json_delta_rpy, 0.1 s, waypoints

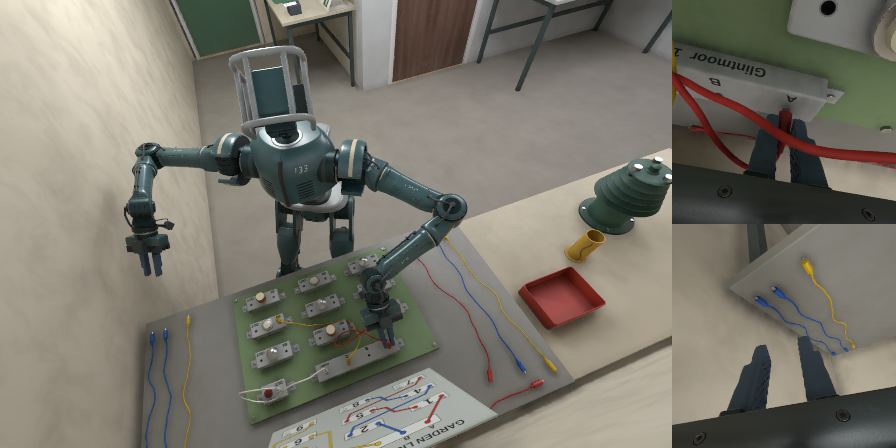R 447 -378 200, 63 7 -77, -11 99 0, 27. L 506 375 66, 55 30 -78, -49 87 -1, 12. Base. Camera 760 345 1005, -57 -18 -80, -18 98 -9

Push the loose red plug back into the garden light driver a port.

{"right": {"position": {"x": 1.2, "y": 0.0, "z": 0.2}, "rotation": {"roll": -0.1, "pitch": 0.0, "yaw": 0.4}}, "left": {"position": {"x": -1.6, "y": -2.3, "z": -12.0}, "rotation": {"roll": -0.8, "pitch": 1.8, "yaw": -0.3}, "grip": 0.00}, "base": {"forward": -0.1, "left": 0.0, "turn_left": 0.0}}
